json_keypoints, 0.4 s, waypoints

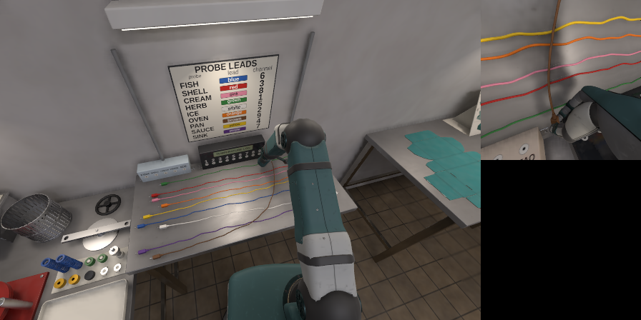R 732 9 895, 80 -41 -44, -13 60 -79, 0, tips 17 38 124, 16 60 126, 7 45 62. Base. Head 0 48. Camera 19 172 1661, 67 -1 -74, -1 -100 0
{"arm": {"points": [635.8, 58.1, 947.7, 733.0, 3.3, 902.4, 730.4, 15.3, 886.7], "thumb": [16.6, 37.9, 124.2], "index": [16.2, 60.2, 126.1], "middle": [6.6, 45.2, 62.4]}, "base": [0.0, 0.0, 0.000], "head": [-0.009, 0.839]}

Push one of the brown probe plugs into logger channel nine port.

{"arm": {"points": [640.5, 58.2, 949.4, 737.9, 4.8, 902.9, 734.7, 16.4, 887.0], "thumb": [18.5, 53.1, 118.8], "index": [18.5, 43.3, 120.3], "middle": [6.6, 45.2, 62.6]}, "head": [-0.009, 0.837]}
